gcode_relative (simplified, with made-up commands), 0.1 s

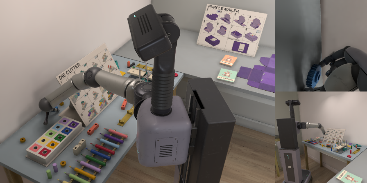R 514 -549 11, -42 -52 -74, 78 -63 0, 32, tips 12 9 105, 13 70 105, 5 36 63, -8 34 55. Base. Camera 213 709 1007, -10 -80 -59, -99 12 0

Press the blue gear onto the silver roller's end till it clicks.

G91 G1 X0.0 Y0.0 Z0.4 A0.0 B0.0 C0.0 S31.7
M100 (index) -1.4 -0.2 -0.1
